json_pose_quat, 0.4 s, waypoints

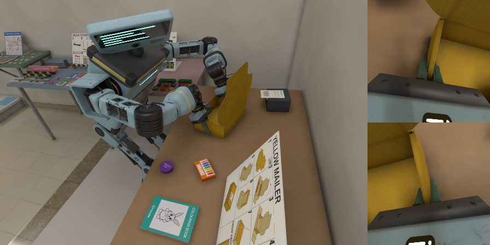R 509 -55 19, 44 -9 -90, -20 -98 0, 9. L 558 175 32, 45 -8 -89, -18 -98 0, 9. Base. Camera 814 -810 720, -40 68 -62, 90 42 -12
{"right": {"position": [0.509, -0.055, 0.019], "rotation": [0.022, 0.969, -0.096, 0.228], "gripper": 0.009}, "left": {"position": [0.558, 0.175, 0.032], "rotation": [0.021, 0.968, -0.088, 0.236], "gripper": 0.009}, "base": [0.000, 0.000, 0.000]}

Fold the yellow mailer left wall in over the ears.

{"right": {"position": [0.511, -0.055, 0.008], "rotation": [0.019, 0.966, -0.093, 0.240], "gripper": 0.000}, "left": {"position": [0.560, 0.174, 0.004], "rotation": [0.023, 0.968, -0.083, 0.236], "gripper": 0.008}}
